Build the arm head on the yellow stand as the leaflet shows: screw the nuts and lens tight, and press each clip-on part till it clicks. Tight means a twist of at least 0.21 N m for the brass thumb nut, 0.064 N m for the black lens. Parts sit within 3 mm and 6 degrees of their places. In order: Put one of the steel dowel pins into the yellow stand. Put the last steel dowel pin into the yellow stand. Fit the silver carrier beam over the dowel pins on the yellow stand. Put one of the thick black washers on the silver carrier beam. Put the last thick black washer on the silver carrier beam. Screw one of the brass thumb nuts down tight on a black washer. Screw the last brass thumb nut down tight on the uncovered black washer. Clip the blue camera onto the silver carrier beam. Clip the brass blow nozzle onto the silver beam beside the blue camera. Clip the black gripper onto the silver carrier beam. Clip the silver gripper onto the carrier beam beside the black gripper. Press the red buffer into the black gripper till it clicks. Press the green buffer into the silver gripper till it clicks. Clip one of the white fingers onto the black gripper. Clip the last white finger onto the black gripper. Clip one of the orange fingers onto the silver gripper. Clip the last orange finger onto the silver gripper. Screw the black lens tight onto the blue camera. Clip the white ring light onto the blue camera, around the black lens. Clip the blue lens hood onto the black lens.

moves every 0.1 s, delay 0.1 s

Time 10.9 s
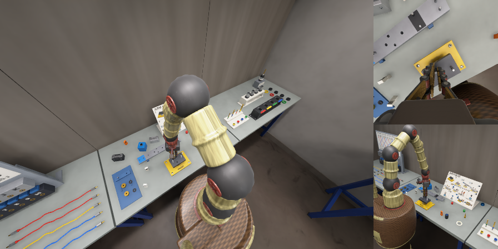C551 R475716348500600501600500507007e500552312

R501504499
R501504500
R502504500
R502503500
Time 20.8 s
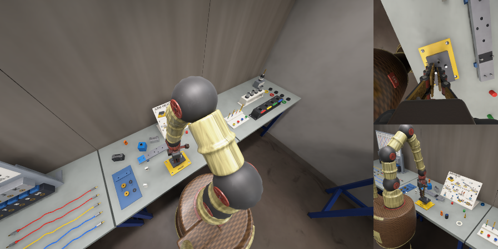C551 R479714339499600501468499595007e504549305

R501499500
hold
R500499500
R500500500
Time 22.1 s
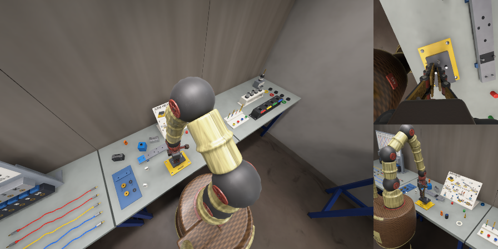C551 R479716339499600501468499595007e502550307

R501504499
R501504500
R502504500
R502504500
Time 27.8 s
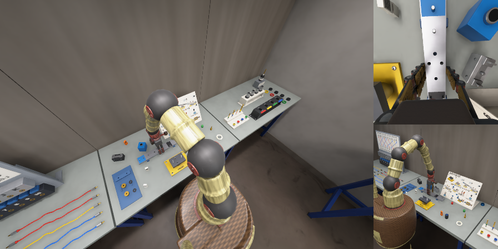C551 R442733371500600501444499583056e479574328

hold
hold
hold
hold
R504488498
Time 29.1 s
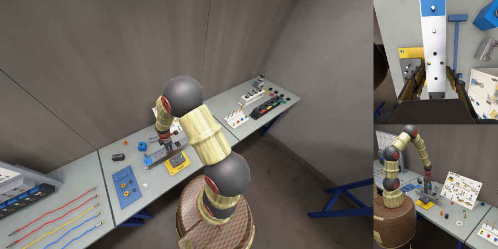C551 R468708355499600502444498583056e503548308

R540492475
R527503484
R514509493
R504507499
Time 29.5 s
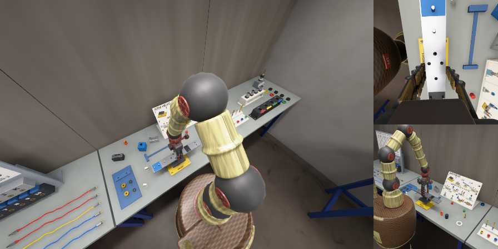C551 R482707347499600501444498583056e507547305

Re494501510
hold
hold
R502496499
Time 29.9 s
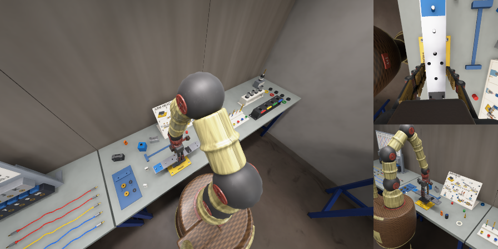C551 R483709346500600501444499583056e507547305

R502498499
R501501499
R501502500
R501502500
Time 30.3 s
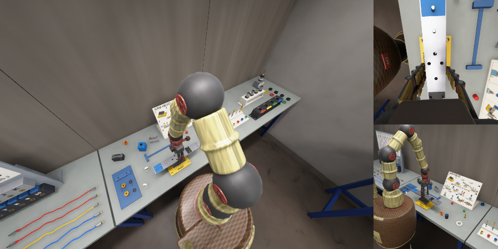C551 R482711346500600501444499583056e506548307

R501501500
R501501499
R501501499
R502502499
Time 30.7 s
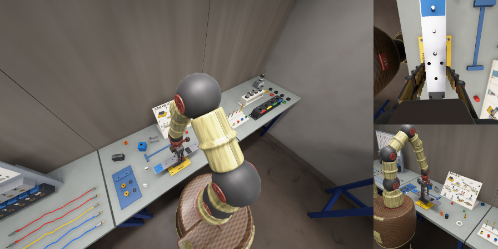C551 R482712346500600501444499583056e506548308

R502502500
R501502500
R501501499
R501501499
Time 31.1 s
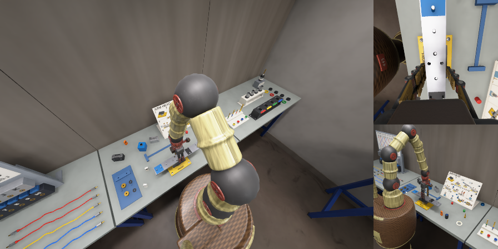C551 R483715346500600501444499583056e505550310

R501501499
R501502500
R501502500
R502502500
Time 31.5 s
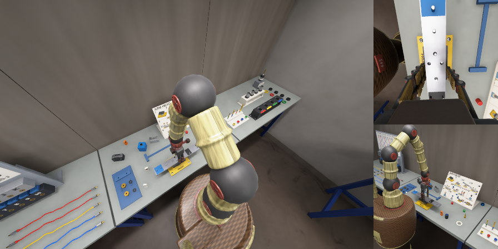C551 R482718346500600501444499583056e503552312

R502501499
R501501499
hold
hold
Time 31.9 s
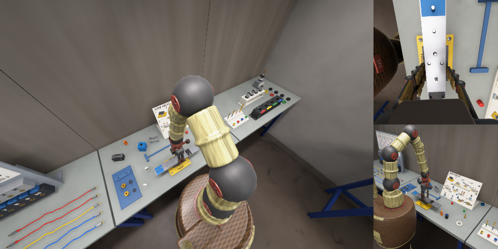C551 R482719346500600501444499583056e503553313

R501498499
R501499499500500500511
hold
hold
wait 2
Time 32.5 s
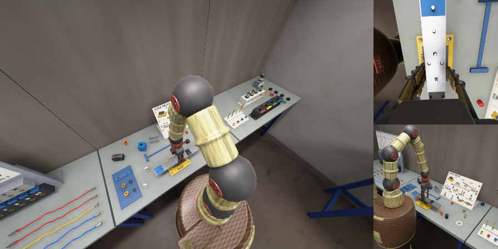C551 R482719346500600501444499583056e503553313

hold
hold
hold
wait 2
R500488499
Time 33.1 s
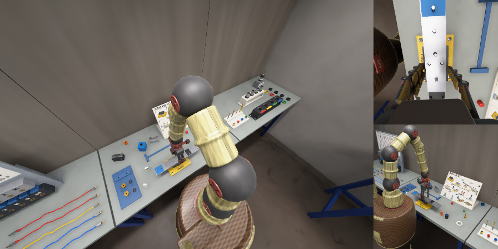C551 R482719346500600501444499583067e503553313

R497476497500500500470
R487467493
R474467487
R457475480
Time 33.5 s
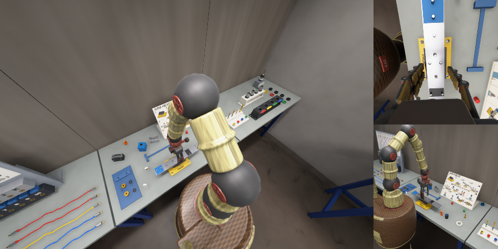C551 R478709344500600501444499583067e505546303

R443487475
R437498472499500501500
R436505471
R437508471
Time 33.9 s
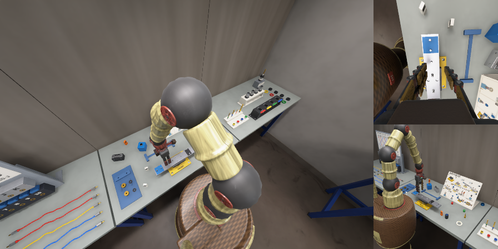C551 R458705335501600502444499583046e497546298

R438508471
R438507470
R438508470
R438510471
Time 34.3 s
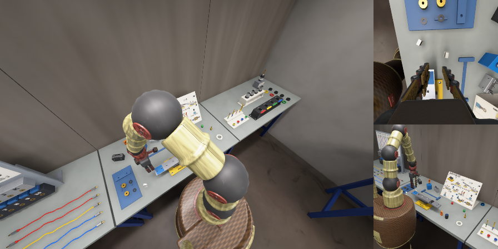C551 R432708323501600502444499583037e482551294

R439514472
R444521475
R454527479
R472527486
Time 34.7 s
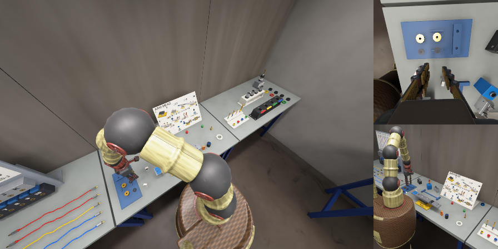C551 R404716310501600501444499583037e462564290

R488522493
R499512498
hold
R501499500
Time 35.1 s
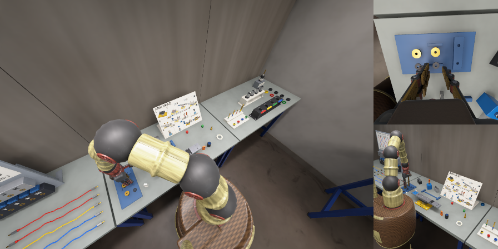C551 R399724308500600501444499583037e458569290

hold
hold
hold
R501510500
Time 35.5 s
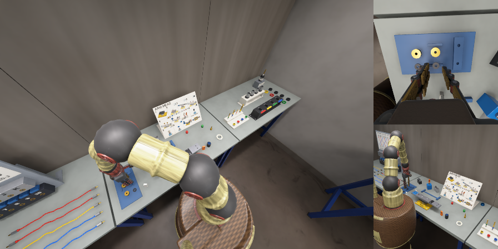C551 R398724308499600500444499583037e457569290

R501520500
R501523500
R500516500
R502508500
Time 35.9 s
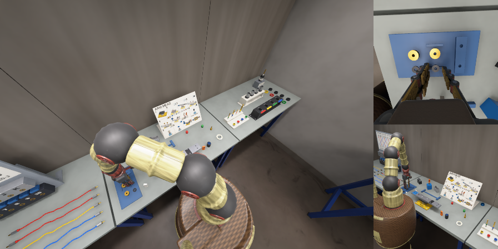C551 R398732308500600500444500583037e453575291

R502501500
hold
R502501500500500500476
hold
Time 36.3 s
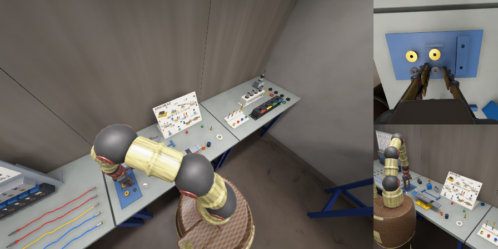C551 R398733308499600500444500583037e453576292

hold
hold
hold
hold
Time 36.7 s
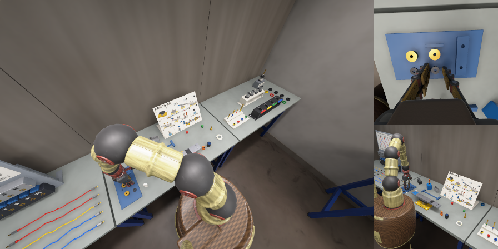C551 R398733308499600500444500583031e452576292

hold
hold
hold
hold
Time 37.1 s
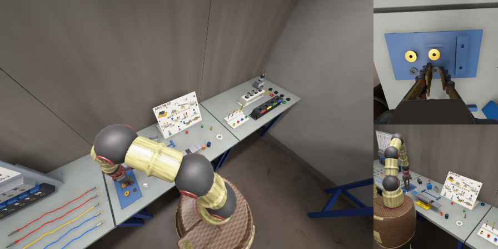C551 R398733308499600500444499583021e453576292

R503500499
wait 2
R503491499
R504480500
R508465503
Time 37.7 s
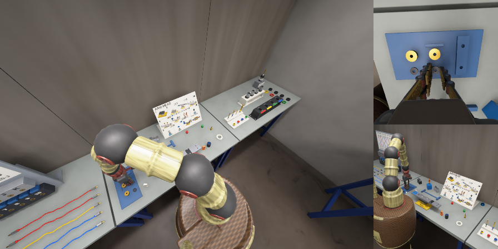C551 R399732308500600500444500583021e453575291

R517457506
R530456513
R543461519
R553473524
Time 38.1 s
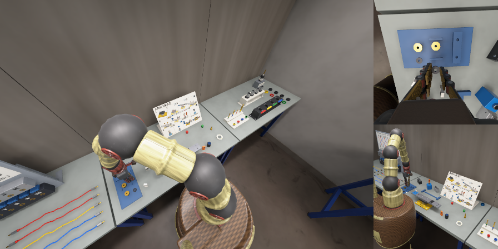C551 R407715312499600500444499583021e469559292

R558483526
R561491527
R561494527501500499500
R561496527
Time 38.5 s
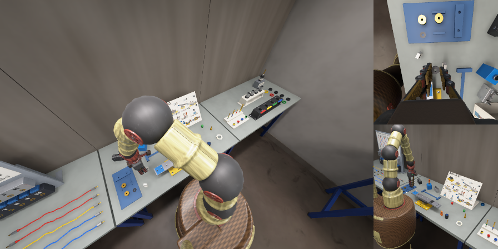C551 R427709321498600500444499583021e480553295

R562496527
R562495528
R562495528
R562496527
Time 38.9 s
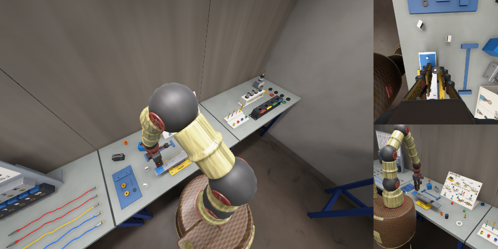C551 R456707335498600500444499583021e498547300

R561497527
R557500526
R550503522
R536506516
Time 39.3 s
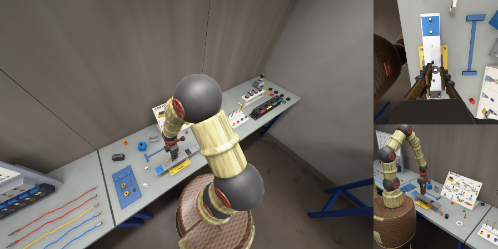C551 R479707346498600500444499583021e508546305

R522507509
R510505504
hold
hold
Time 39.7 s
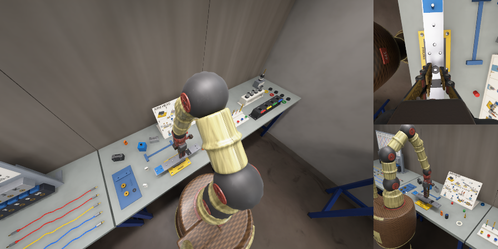C551 R487710349499600501444499583021e509547307

R501499499
hold
R501501500
R501503500
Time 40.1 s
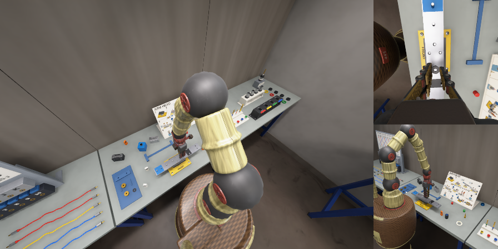C551 R487710350500600501444499583021e509548308

R501504499
R501504499
R501503500
R501503500
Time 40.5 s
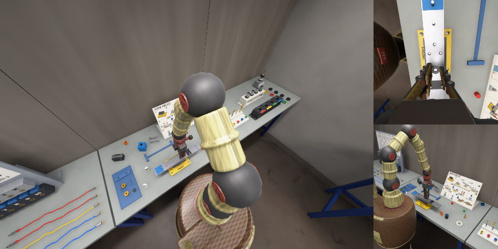C551 R487712349500600501444499583021e508549309

R501504500
R501504500
R501503499
R501503499
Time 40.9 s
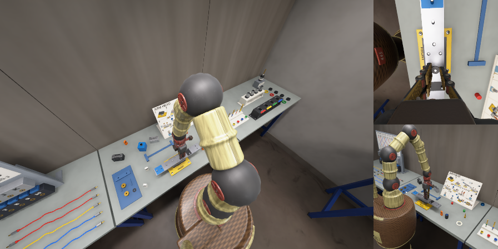C551 R487715349500600501444499583021e508550311

R501504499
R501503499
R501501499
hold
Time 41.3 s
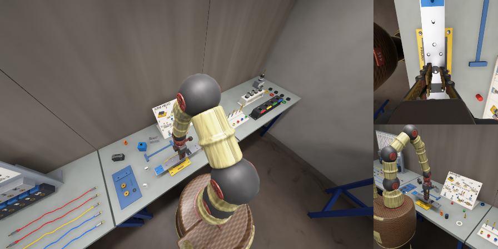C551 R487716349500600501444499583021e507551312

hold
R501500500500500500512
hold
hold
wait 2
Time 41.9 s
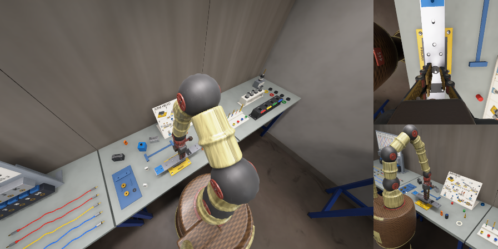C551 R487716350500600501444499583022e507551313

hold
R502500498
hold
hold
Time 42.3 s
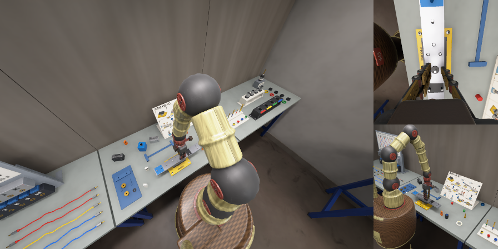C551 R487716350500600501444499583033e507551312

hold
R500489498
R496478495500500500503
R484470488
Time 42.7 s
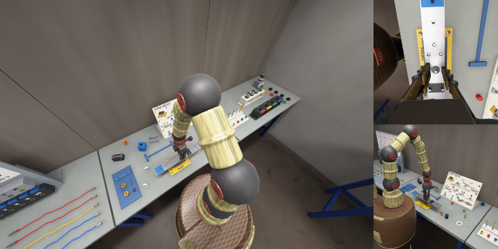C551 R487713349500600501444499583033e508549308

R471471479
R456481469
R446493463
R442503460
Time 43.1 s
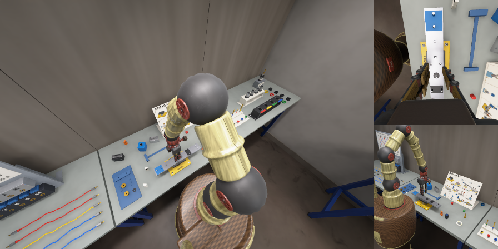C551 R475704341500600502444498583036e506544300

R441507460
R443509460
R443509460
R443509459
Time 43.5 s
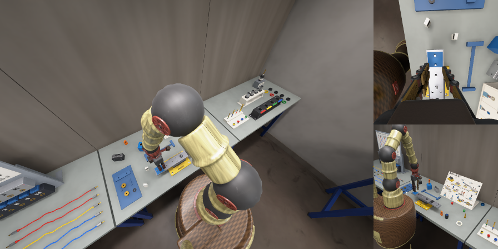C551 R448707323501600502444499583036e489548292

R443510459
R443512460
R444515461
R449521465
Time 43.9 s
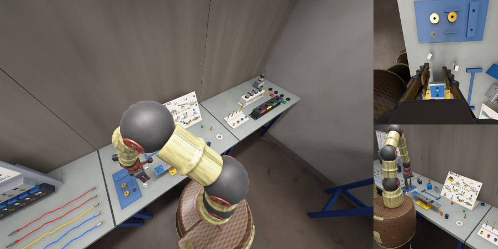C551 R427712308501600502444499583036e478553288

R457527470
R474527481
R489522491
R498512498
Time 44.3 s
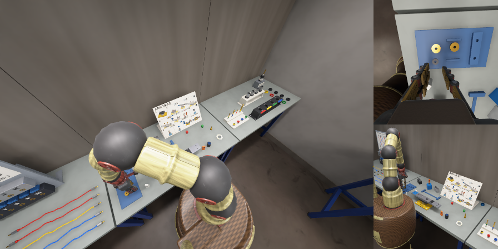C551 R410722296501600501444499583036e463564283

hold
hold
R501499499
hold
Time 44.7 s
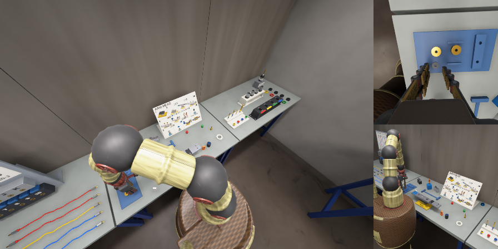C551 R408725295499600501444499583036e461566283

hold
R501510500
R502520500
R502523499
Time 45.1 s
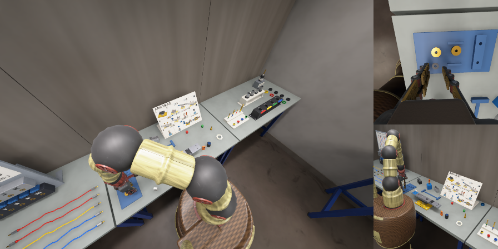C551 R408727295499600501444499583036e460567284

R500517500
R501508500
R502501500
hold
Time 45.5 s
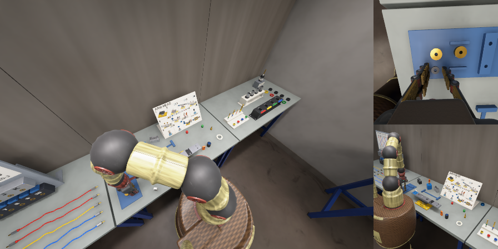C551 R408735295499600500444499583036e456573285

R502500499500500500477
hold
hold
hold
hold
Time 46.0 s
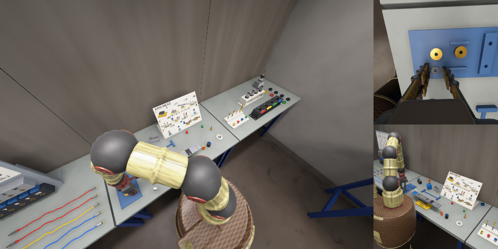C551 R408735295499600500444499583036e456573285

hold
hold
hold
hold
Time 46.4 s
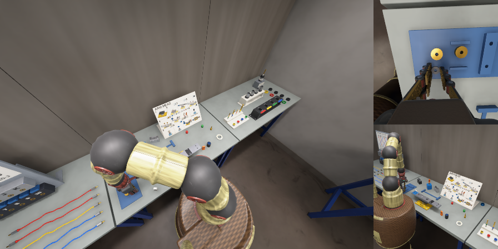C551 R408735295499600500444500583022e455573285

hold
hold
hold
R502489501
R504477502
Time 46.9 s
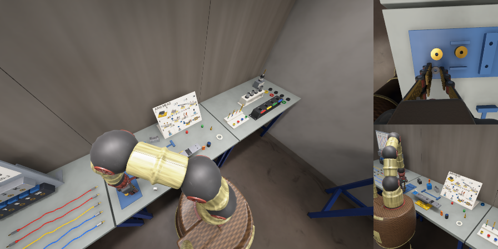C551 R408734295499600500444500583022e457572285

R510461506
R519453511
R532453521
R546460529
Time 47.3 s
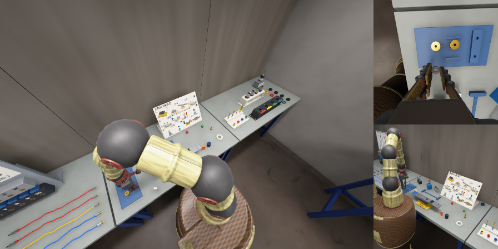C551 R413719299498600500444499583022e466562285

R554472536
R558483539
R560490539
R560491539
